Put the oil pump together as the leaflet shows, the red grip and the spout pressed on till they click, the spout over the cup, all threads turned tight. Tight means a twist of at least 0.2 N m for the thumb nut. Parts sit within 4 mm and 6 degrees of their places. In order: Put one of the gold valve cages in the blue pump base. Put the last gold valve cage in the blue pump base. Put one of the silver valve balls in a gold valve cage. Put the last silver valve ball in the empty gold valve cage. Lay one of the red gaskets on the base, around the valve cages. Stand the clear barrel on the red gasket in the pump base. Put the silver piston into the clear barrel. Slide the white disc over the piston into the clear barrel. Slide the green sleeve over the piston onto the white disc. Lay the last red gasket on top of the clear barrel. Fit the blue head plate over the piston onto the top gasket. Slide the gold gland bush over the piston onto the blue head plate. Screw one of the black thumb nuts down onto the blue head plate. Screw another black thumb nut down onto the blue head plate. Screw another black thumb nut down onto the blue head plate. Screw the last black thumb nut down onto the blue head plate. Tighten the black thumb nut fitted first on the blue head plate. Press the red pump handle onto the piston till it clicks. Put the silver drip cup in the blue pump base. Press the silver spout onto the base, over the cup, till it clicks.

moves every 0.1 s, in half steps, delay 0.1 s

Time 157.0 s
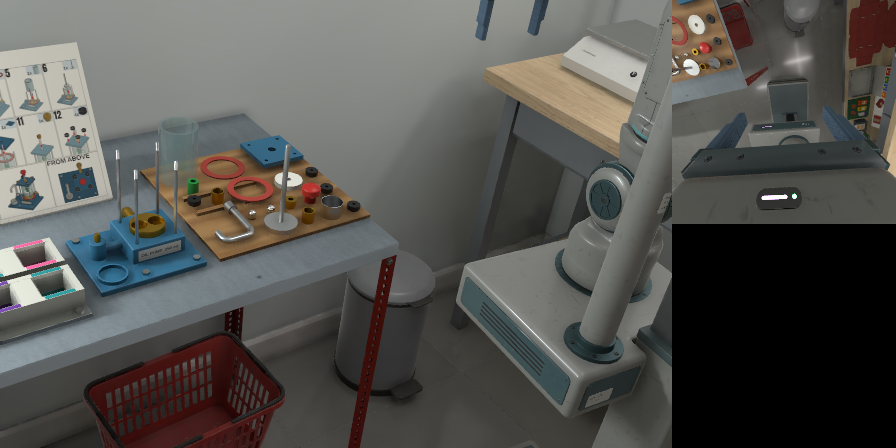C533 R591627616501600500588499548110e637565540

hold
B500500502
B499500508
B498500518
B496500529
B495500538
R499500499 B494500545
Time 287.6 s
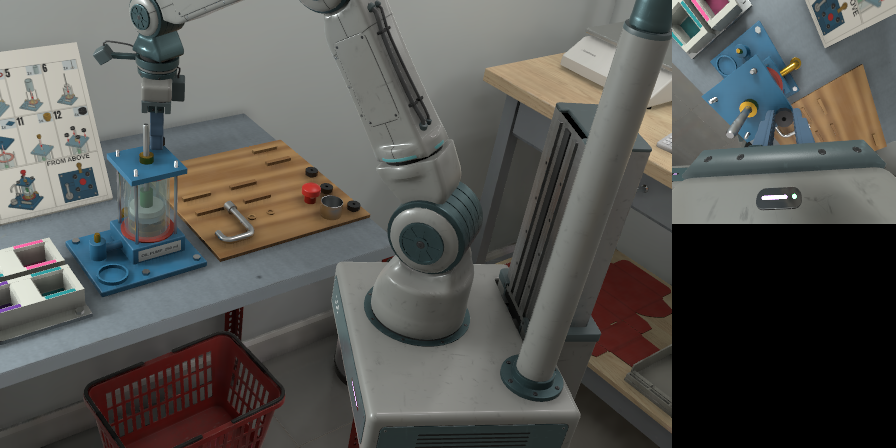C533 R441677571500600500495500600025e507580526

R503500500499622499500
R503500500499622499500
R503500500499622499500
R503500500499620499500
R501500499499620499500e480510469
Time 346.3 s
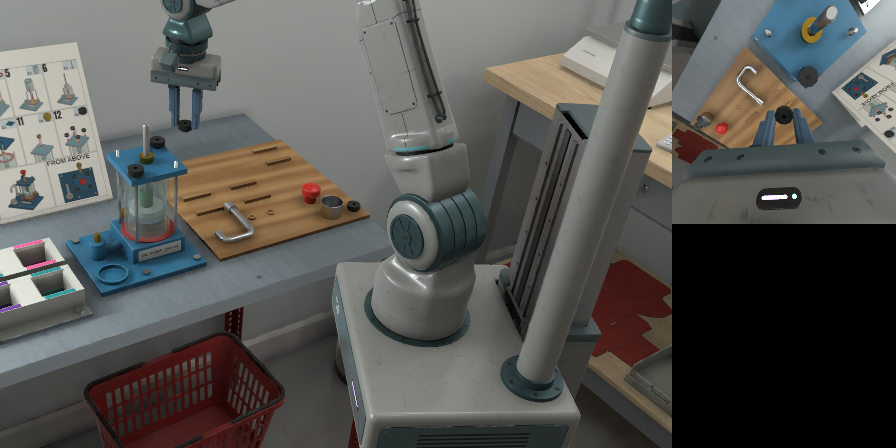C533 R452673583501600501400501508025e519579539

R427462437499438499500
R429464439500440500500
R433468443500444500500
R447490451499454501500
R461514465499466501500
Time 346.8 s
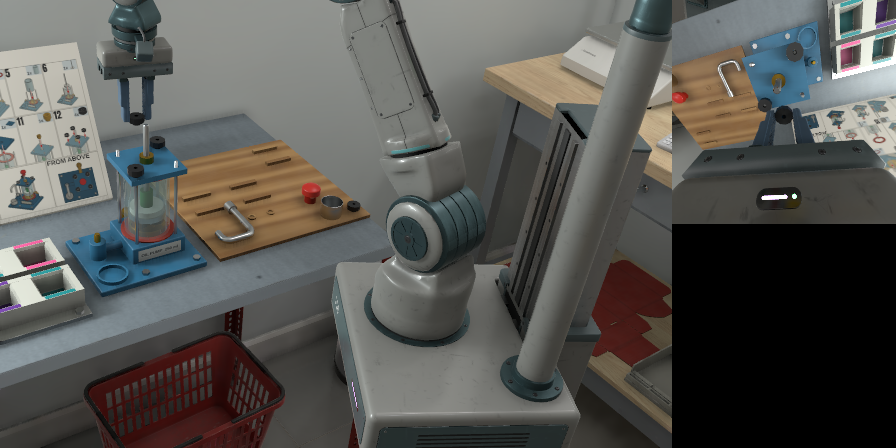C533 R432663566501600501413501451025e512581538

R480532483500482500500
R493532493
R499522499
hold
hold
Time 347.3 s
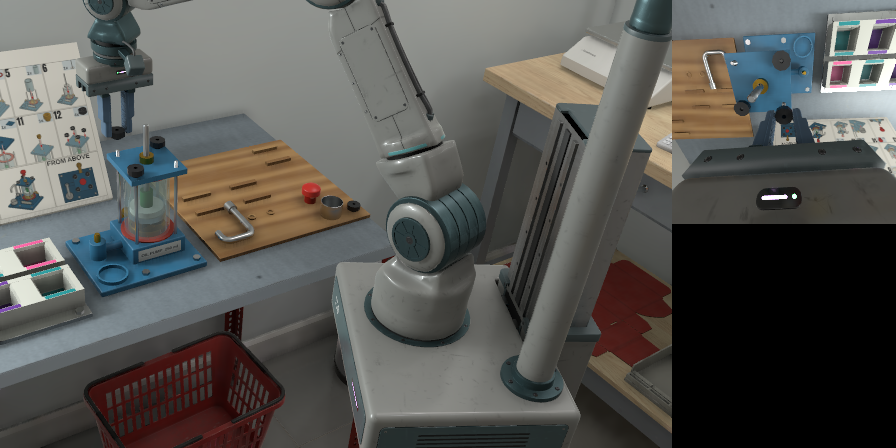C533 R427669561501600501422501438025e508584539

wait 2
R501512501
R501524501
R500530503
R499526501
R500522500
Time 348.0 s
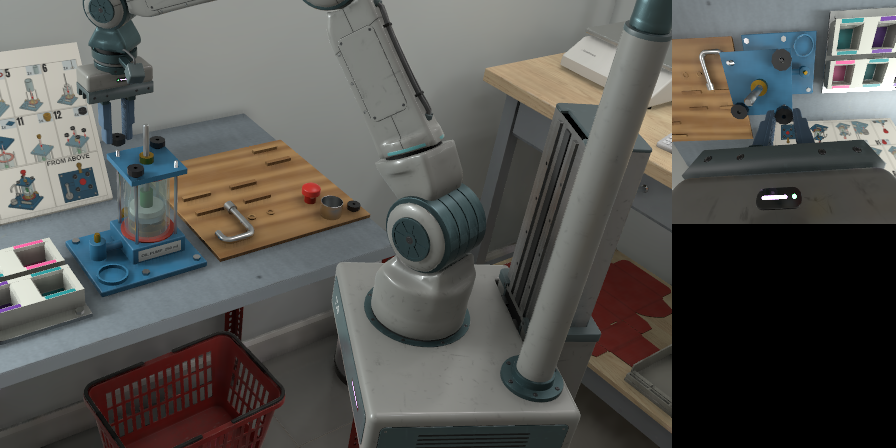C533 R427671561501600501422501438025e507585539

R500520500500502500500
R500512500500524500500
R500504500500552500500
R501502501500584500500
R501502501500606500500
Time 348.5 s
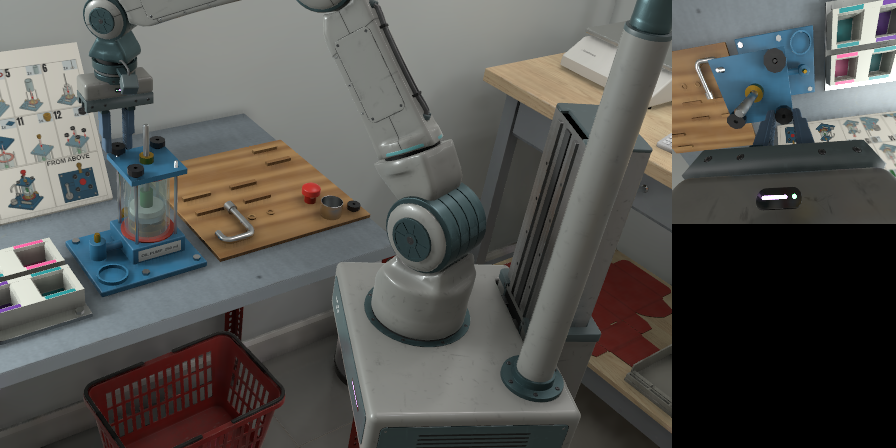C533 R427676561501600500413501452024e506586539

R501502501500616500500
R500502500500620500500
R501502501500620500500
R501502501500620500500
R501502501500620500500
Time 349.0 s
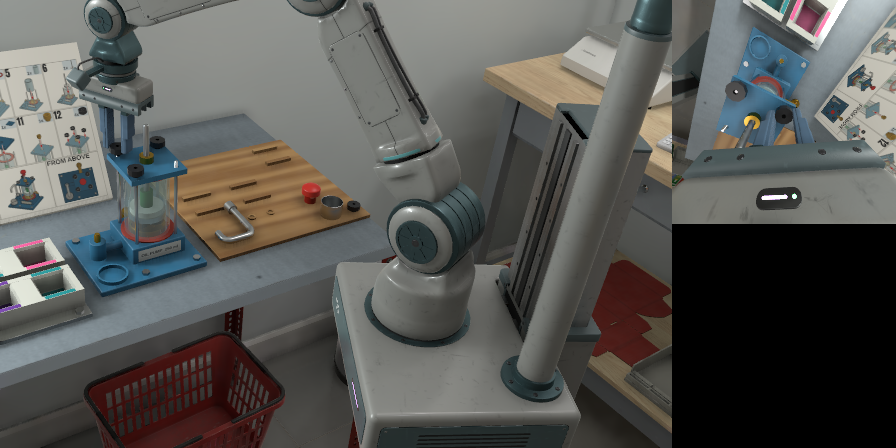C533 R427676561500600500411500545024e504584533

R500502503500620500500
R500502503500620500500
R500502503500620500500
R500502503500620500500
R500502503500620500500
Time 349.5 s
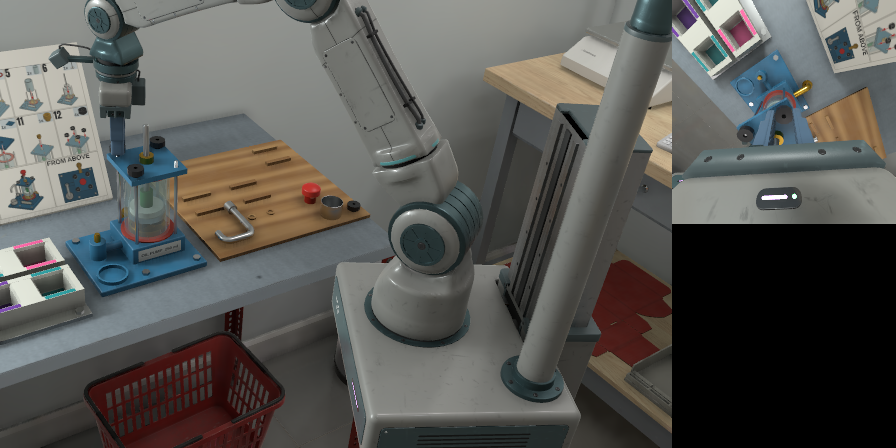C533 R427676561500600500493500600024e501584526

R500502503500620500500
R500502503500620500500
R500502503500620500500
R499502504500620500500e488504483
R499502504500620500500
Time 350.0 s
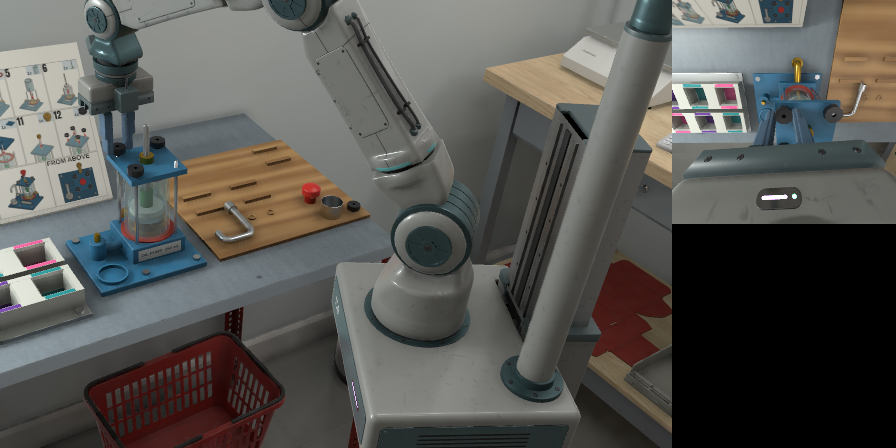C533 R427676561500600500582499557024e498584520

R500502506500620500500
R500500506500620500500
R500500506500620500500
R501500504500620500500
R501500504501620499500
